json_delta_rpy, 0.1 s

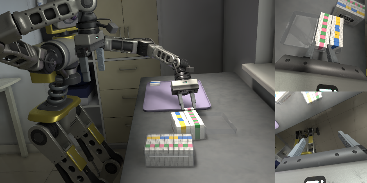R 316 -342 309, 0 0 -100, 0 -100 0, 110. L 578 -52 68, 21 -68 -70, -96 -29 0, 37. Base. Camera 664 -1103 518, -26 91 -33, 97 24 -8

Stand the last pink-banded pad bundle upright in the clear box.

{"left": {"position": {"x": 0.1, "y": 0.0, "z": -0.4}, "grip": 0.53}}
